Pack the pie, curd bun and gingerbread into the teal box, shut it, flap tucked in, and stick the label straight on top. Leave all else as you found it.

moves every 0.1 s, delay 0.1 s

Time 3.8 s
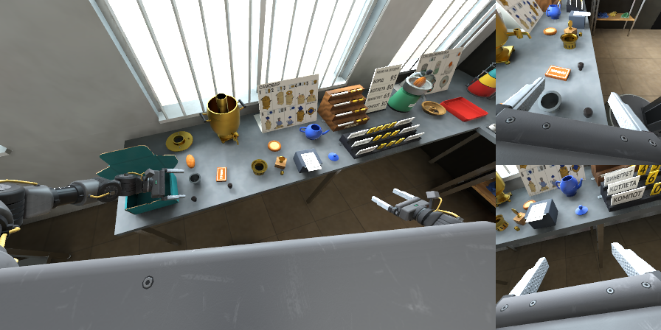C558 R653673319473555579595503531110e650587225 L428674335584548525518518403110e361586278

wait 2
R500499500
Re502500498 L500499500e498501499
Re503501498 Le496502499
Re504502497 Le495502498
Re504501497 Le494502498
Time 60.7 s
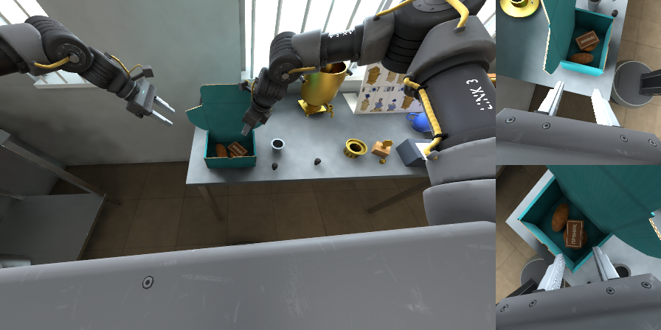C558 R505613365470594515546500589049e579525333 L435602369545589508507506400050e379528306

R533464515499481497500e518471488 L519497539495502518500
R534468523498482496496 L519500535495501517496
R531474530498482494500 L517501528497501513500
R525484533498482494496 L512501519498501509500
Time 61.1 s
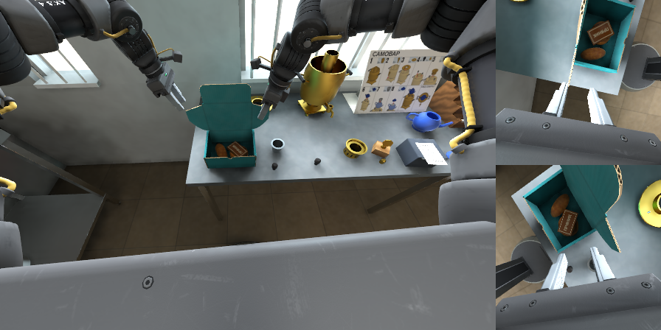C558 R518600373472596506522500598041e583515329 L442601383525597501504500400036e410523320

R512494534499483494500 L505502510499501505500
R501503532500484495500 L501502504500500502500
R495508526501487496500
R494508518501491498500
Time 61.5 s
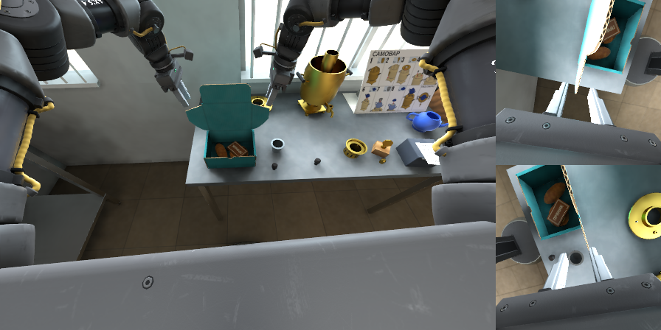C558 R521600386478598500500500600037e569516331 L444601386521598501504500400036e419523322

R497505509
hold
L501499500
hold
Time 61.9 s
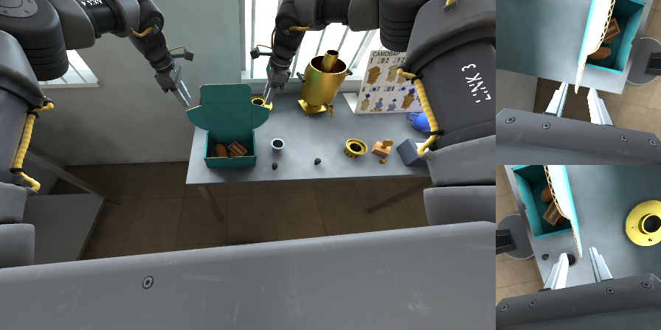C558 R520601388479598499497500600037e565518332 L444601386521598501504500400036e418523322

R499500500500500499500
hold
hold
hold
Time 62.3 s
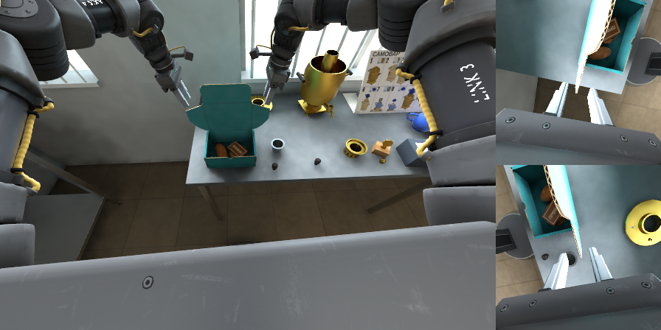C558 R520601388479598499496500600037e565518332 L444601386521598501504500400036e419523322

hold
hold
hold
hold
R498507500500500500496 L502507499500500500497
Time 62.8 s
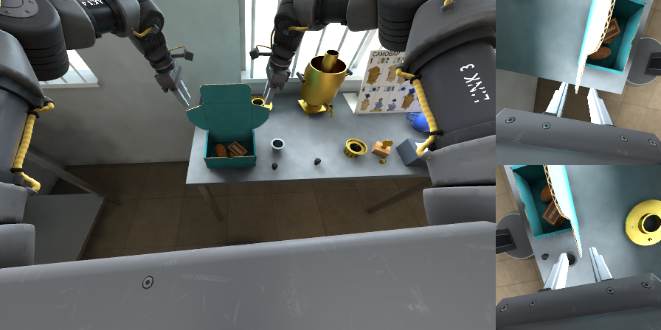C558 R520601388479598499497500600037e565518332 L444601386521598501504500400036e419523322

R497516499501500501490 L504515498501499500491
R495525499 L506524499
R494528500501501500495 L505528500501498500490
R494526500 L505526500
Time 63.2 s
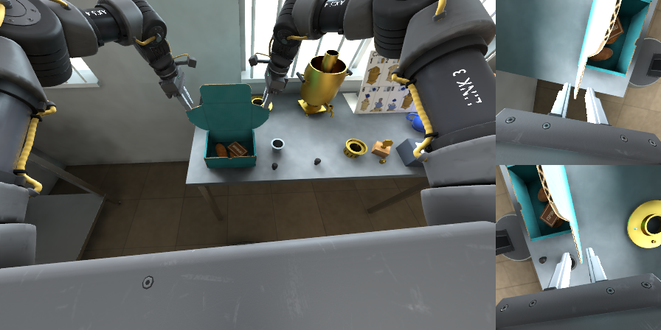C558 R518610388479598500497499600022e565523334 L446609385521598502505501400022e417528323

R495519500 L504519500
R498510499 L503510499
hold
hold
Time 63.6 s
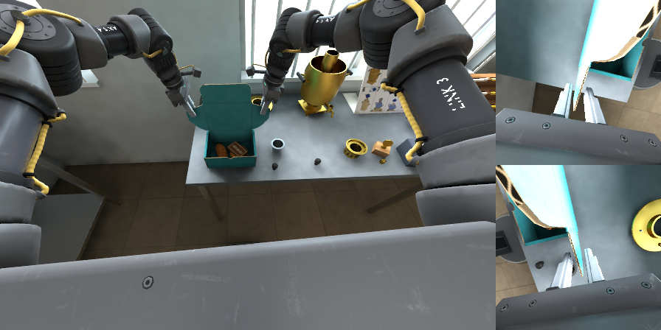C558 R517615388479598501497499600022e564526334 L447615385521598502506501400022e416531323

R500500500500500500478 L500499500500500500478
hold
hold
hold
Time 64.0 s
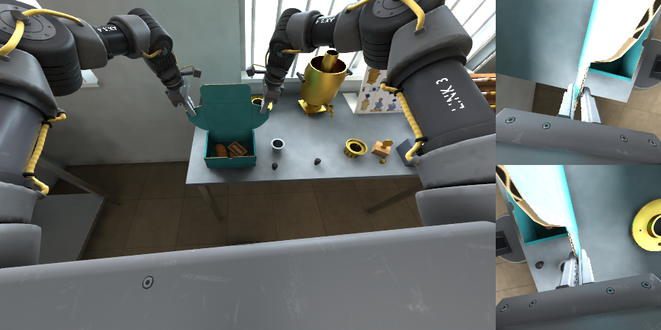C558 R517615388479598501497499600002e564526334 L447615385521598502506501400003e417531323

hold
R500500498501503500500 L500500498500497500500
R499499497501507500500 L500500497500492500500
R499499495500513500500 L501500495500487500500
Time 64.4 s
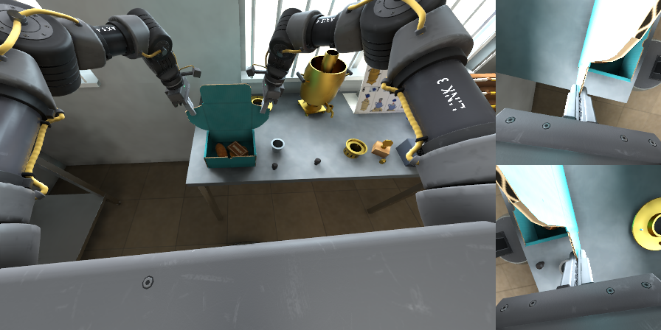C558 R517615388479598502502499600002e565526335 L447615385521598504510502401002e415531323

R498499494500516501500 L501500493499484500500
R498500493500519501500 L502500492499482500500
R498500492500520501500 L503500492500480500500
R498500492500520501500 L504500492500480500500
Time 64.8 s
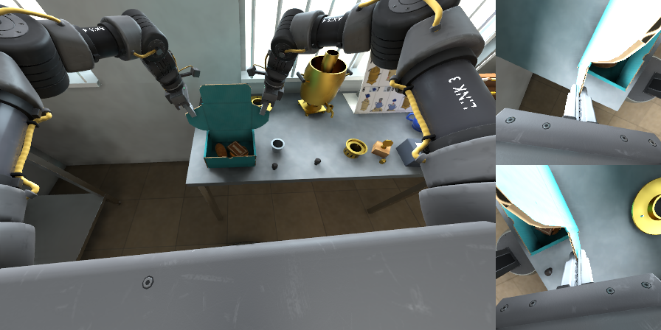C558 R517615385480598507526499597002e569526334 L447615382519598509534502406002e408531321

R497499493500520501500 L504500493499480499500
R496499493500520501500 L504500493499480499500
R496500493500520501500 L505500493499480500500
R495500493501520501500 L505500493500480500500
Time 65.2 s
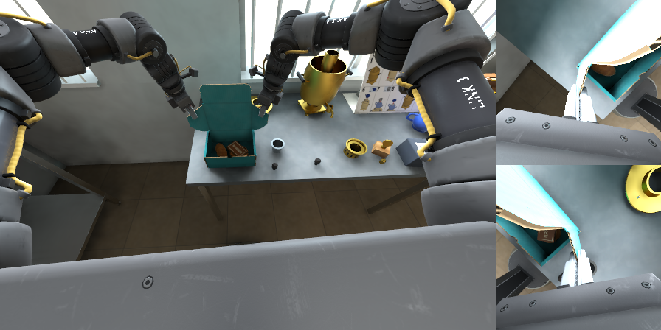C558 R516615382482598512551499586002e572527334 L449615380517598514558502419002e404533320

R495499494500520500500 L506500494499480500500
R494499494500520500500 L506500495499480499500
R494500495500520500500 L507501495499480499500
R494500495500520500500 L507501495499480500500e504499501
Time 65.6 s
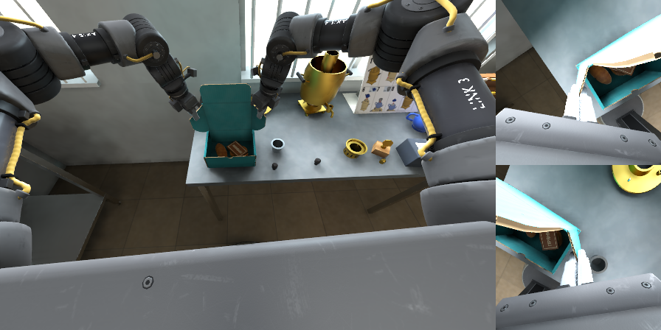C558 R514615380486598516573499568002e571528335 L451615378513598518578501438002e403534320

R494500495500520501500 L507500495499480500500
R493500495500520501500 L507500495500480500500
R493500496501520500500 L507501496500480499500
R492500496501520500500 L507501496500481499500
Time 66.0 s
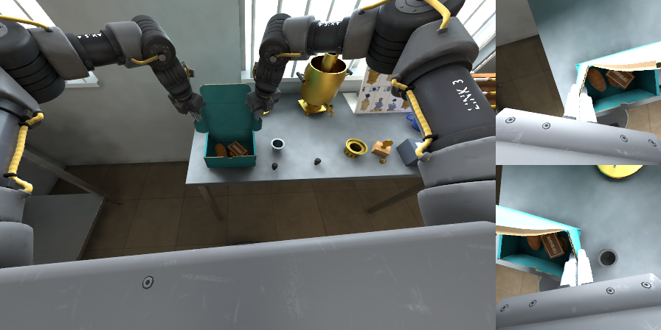C558 R511615378490598520589500546002e568529335 L453615376507597521593501462002e405534321

R492500495502520500500 L508501496501481499500e510496503
R492501495502520501500 L508501496502480499500e510492502
R493501495503519501500 L509501496502480499500
R493502496503519501500 L509502496503481499500
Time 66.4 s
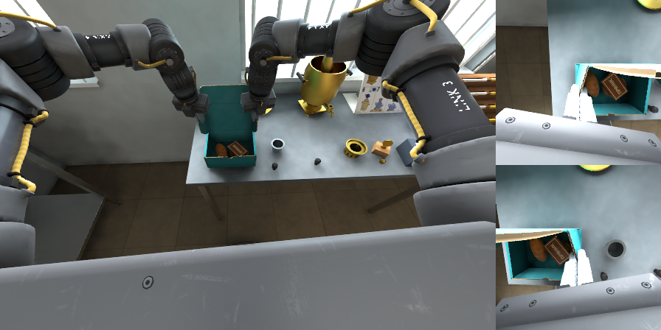C558 R508615376496597525598499519002e564530335 L456615375502597525599501489002e409532321

R493503494505519501500 L508503495504482499500
R494507489509515502500 L506507489509486499500
R496511483513509502500e498505501 L504512483513491499500
R499517479517503501500e499506501 L502518478516497499500
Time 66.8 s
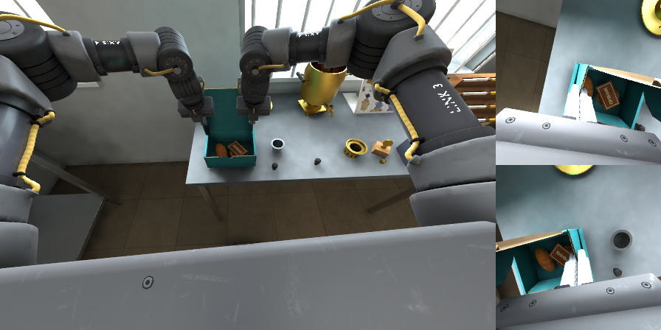C558 R506617373500593538600501498002e562532336 L459617371497593538600500509002e408534322

R501522477517499501500e490504500 L501523477517501500500
R501526478517497500500e482507500 L500527478517503501500
R502529481516497499500e472512499 L500530481515503501500
R502529485516498499500 L499530485514502501500
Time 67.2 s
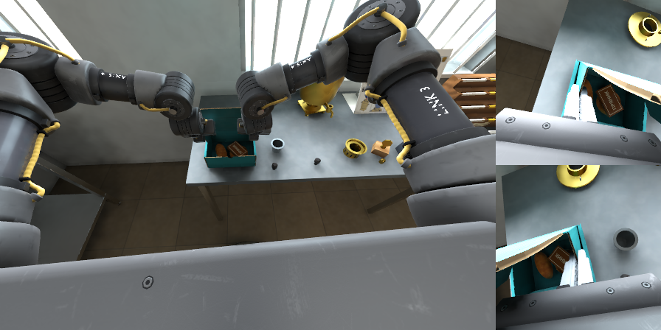C557 R506625366498578562600503500002e555534336 L459625364497578563600498508002e407542323

R501528489514498499500e462524497 L499529489512502501500
R501523493510498499500e465518496 L499524494509502501500e511520504
R500518496506499498516e472512494 L500519496505501501516e512513503
R500512498502499499500e485506496 L500513497501501501500e507505502
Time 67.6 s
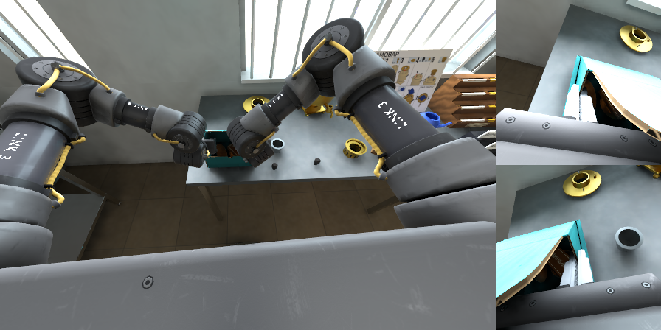C557 R507632362497565576600502502002e540541334 L459632360497564577600498505002e414551325

hold
hold
hold
hold
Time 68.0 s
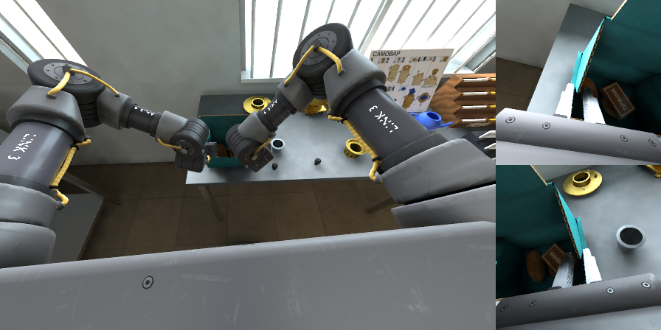C558 R507634361497565576600502503018e539542333 L459634359497565576600499505018e414551324

hold
hold
hold
hold
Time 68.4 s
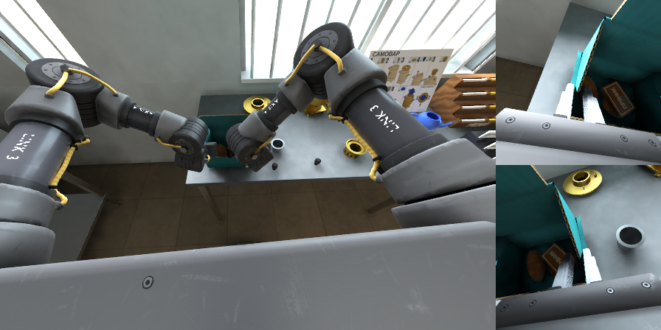C558 R507634361497566575600502503018e540542333 L459634359497566575600499505018e414551324

R501493492500500500506e490489496 L500493493500501499506e503490500
R501486485499500500507e482478492 L500488487499502497500e501480500
R501482483498500499500e485474491 L499485484497506494500e470481491
R501482486497500499504e492474493 L498487486495510490500e432494476
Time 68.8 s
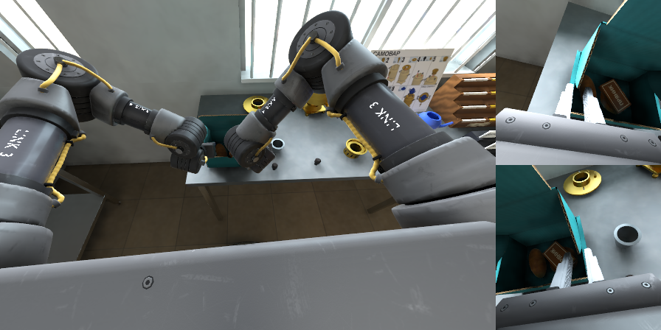C558 R507630357497566575600501503025e535535331 L459630355503567574600495501024e410545323

R499483489496500500500e498475495 L496486489494513487500e409507461
R498483490495501501500 L496485492496515487497e412514454
R500480488493503504500 L493486496499518491500e424517451
R502476486491505508500 L490489501503520496500
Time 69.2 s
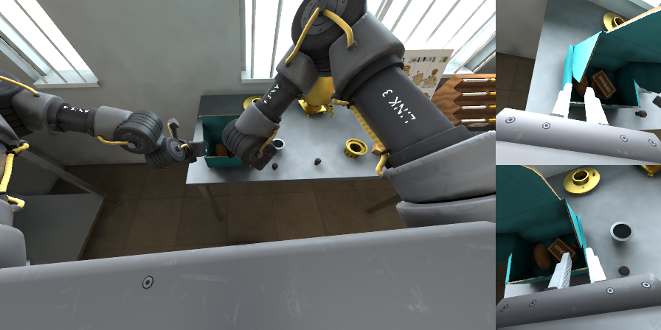C558 R508622352497571570600503501026e537525330 L458625352526570567597480483023e380548308

R503474486490507511500 L487491505507520500495
R502474486490507513503 L484493507509520502494
R500474486490507513500 L483495508509519503500
R499473487490507513500 L482496508509519503497
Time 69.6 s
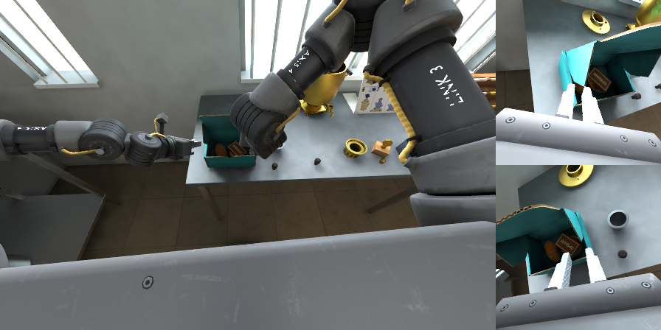C558 R508612347490579561598519491029e550515330 L451622354542564564589485457015e364554294

R499473486489508513500 L483496506508519503500
R500473486489508513500 L483496506508519503500
R499475488489508514500 L485497508508519503500
R496477492489509514500 L487500512507518503496
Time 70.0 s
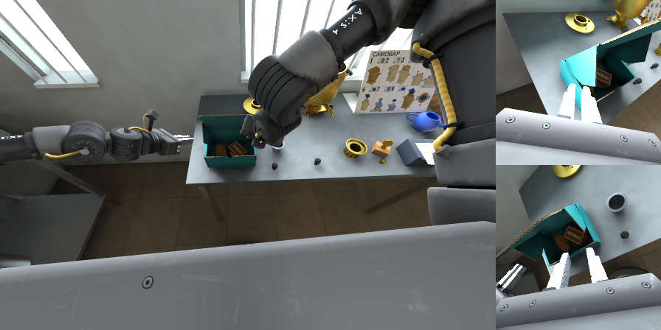C558 R507601341481584550591534476029e564507328 L445621357556559558575495434012e357555285

R492481496489509515500e533494496 L492502517505516502500
R489484501490509515500 L497504521502514502500
R487488506490509515500 L501506524501513502500
R485491508490510515500 L504508526500512501500e518498524
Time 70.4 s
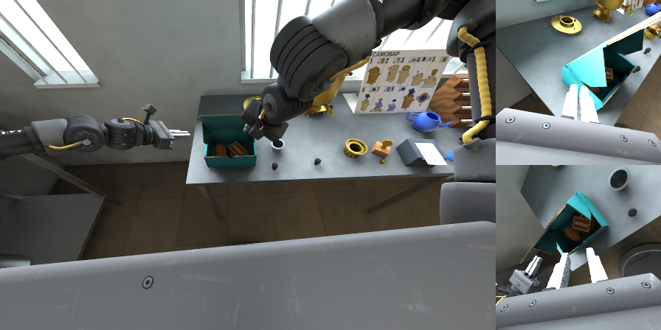C558 R503595341470586542578547460029e576506327 L443622365565558548560500420006e360555289

R484492509490510516500 L505509528500511501500
R483491510491510516503 L505509528499511501504
R483491510491510516500 L505509527499511502504
R482491509491510516500 L505509527499511501492
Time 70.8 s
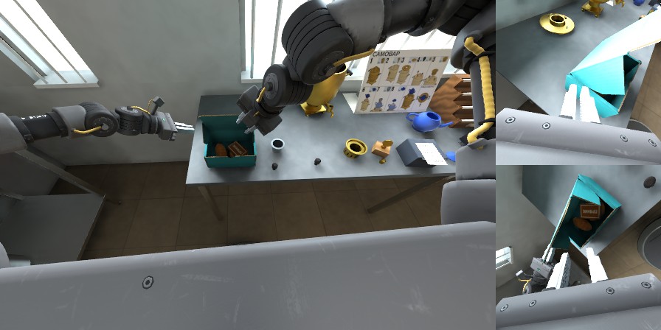C558 R496591345457583536560556443030e583512328 L445626376571560537546500411010e369555299

R483491509491510516500 L505509527500511501500
R483491510491510516500 L505510527500511501500
R483491510491509515500 L507510526500511502500
R483492510491509515500 L510511524499510502500
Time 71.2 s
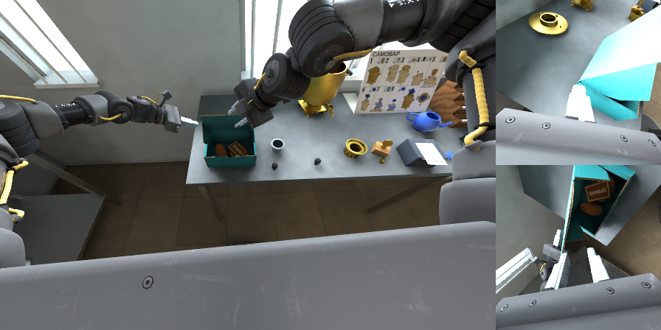C558 R489588349444576533539559429032e588519330 L447630386575561525531500405000e382558310

R484494511491510516500e508517503 L517512519500510501500
R483497511491510516500e507521504 L524516514500509501500
R484500511491510515500e505524505 L531518509500508501500
R485501511491509514500e504525505 L533518506500507502500
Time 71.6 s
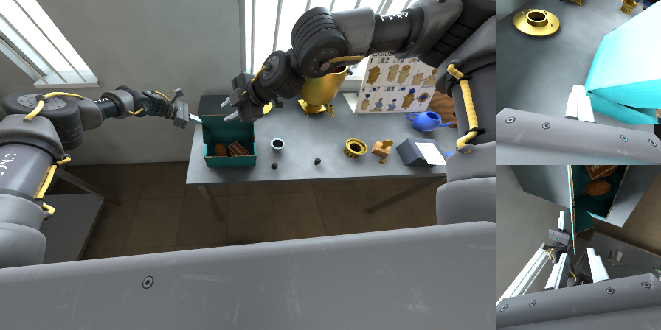C558 R483586353434568532516555418032e590527331 L456635393577562515519500402000e399564318

R488501509493507511500 L528516502500506501500
R492501506496504508500 L520510501500504501500
R495500502498502505500 L510505501
hold
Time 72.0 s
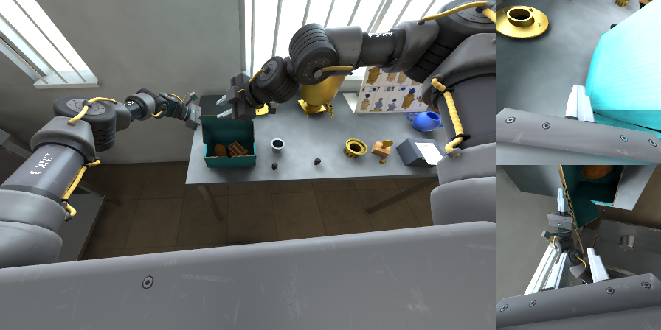C558 R479587356428562532504550413032e591534332 L465640393577563510513500401000e410568321

hold
hold
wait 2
R499500499
hold
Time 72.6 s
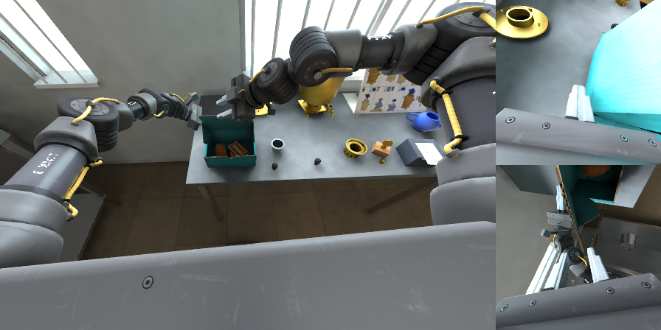C558 R479587356428561532503550413032e591534332 L465640393577563510513500401000e410568321

hold
hold
R495506501502500500497 L503502498
R488513503503501500500 L505505496500501500500
R481519506504501500500 L507507495
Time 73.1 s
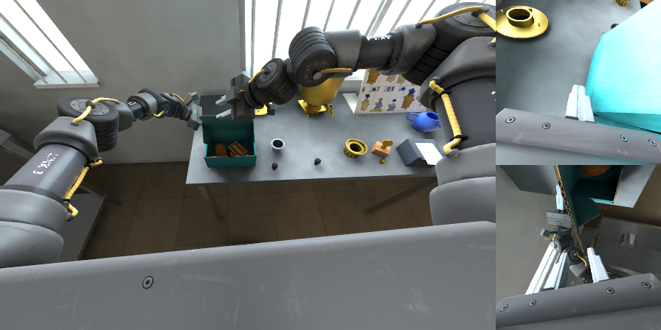C558 R477588356428561533504551414032e588536333 L465641393577563510513500401000e410569321

R478521507503501500500 L506507495
R481518508502500500493 L505505496
R485514506 L503503497
R492507503 L502501498
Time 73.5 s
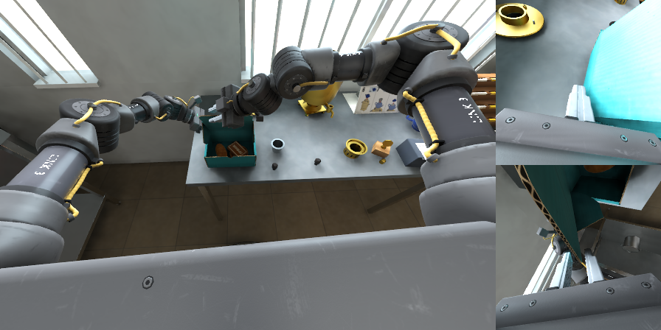C558 R470596359428560536503554416022e581542335 L468643391577563509512500401000e411569321

hold
hold
R501499500500500500478
hold
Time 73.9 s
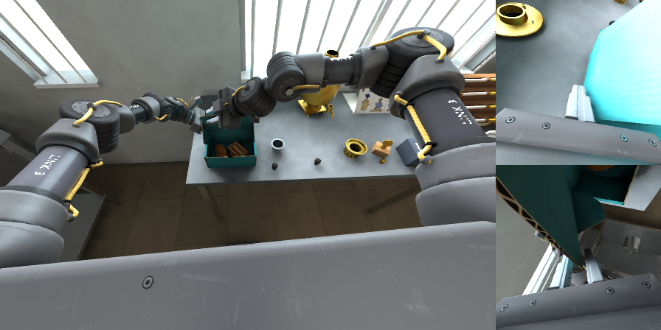C558 R468597360428560536503554416015e580543336 L468644391577563509512500401000e410570321

L500500500
R500500500
R500500500501500500500
R500501499504500500500
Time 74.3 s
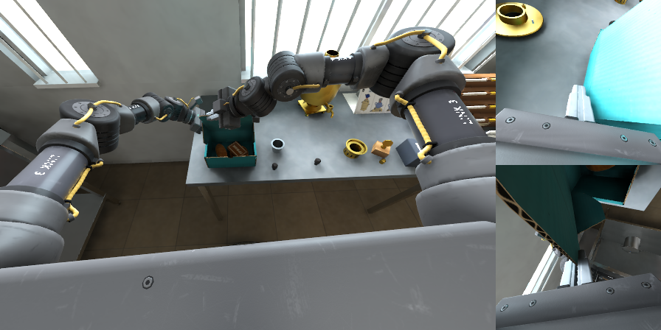C558 R468597360428560536503554416002e580543336 L468644391577563509512500401000e410570321

R500502497508500500500e500502500
R500504495513500501500
R500505494516500501500
R500507493519500501500
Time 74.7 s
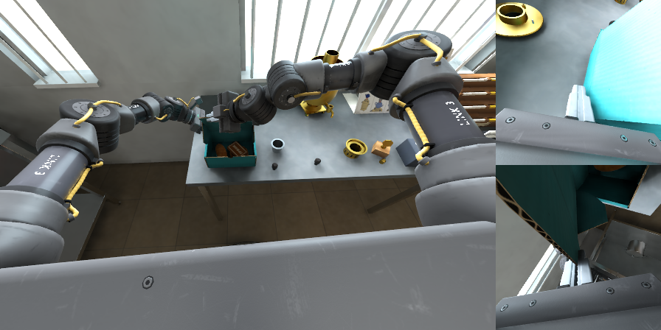C558 R468598358428553544503566425002e581546336 L468643391577563509512500401000e410570321

R500507494520500501500e503526500
R500507494521500501500e504533498
R500507495522500501500e504541496
R500508496522500502500e504547494
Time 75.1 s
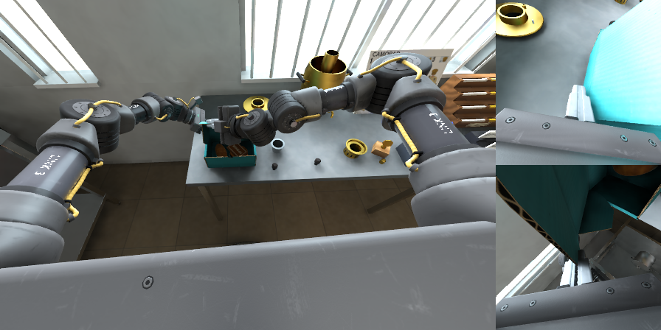C558 R468601355427539557503584446002e582558335 L468644391577563509512500401000e410570321

R500509497521500502500
R500509498521501502500
R500509498521501501500
R501509500522501501500
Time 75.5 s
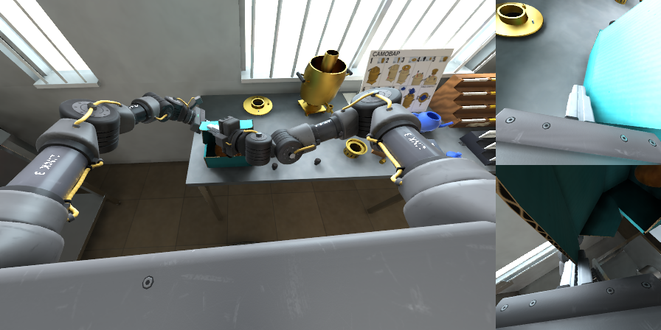C558 R468604354427521565502596471002e581576332 L468643391577563509512500401000e410569321

R501509501522501502500
R501510501522501502500
R501510501522501501500e487533486
R500510501521502501500e487528487
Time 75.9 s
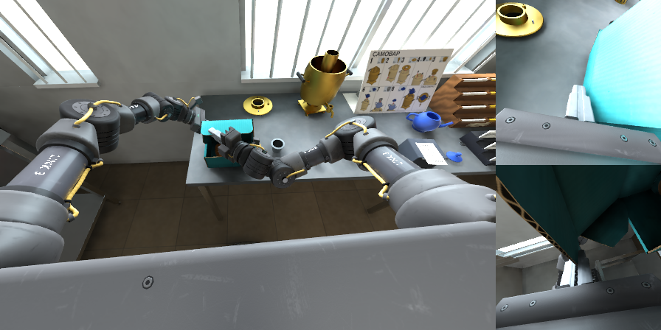C558 R469608354426500567500600500002e577591326 L468643391577563509512500401000e410570321

R500510502521502501510
R500512503520501501506e492527484
R500515504517501501534e495528483
R500523504505501500500e498523485
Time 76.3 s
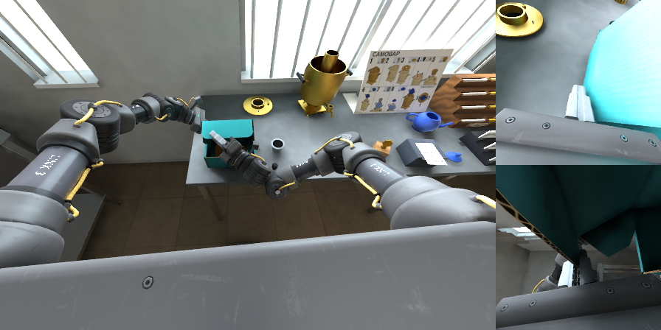C558 R469613355427481566499597526008e574601321 L468644391577563509512500401000e410570321

R500529503492501500530e501514490
R500524500483500499500
R500516497480500499500
R500508496479500498500
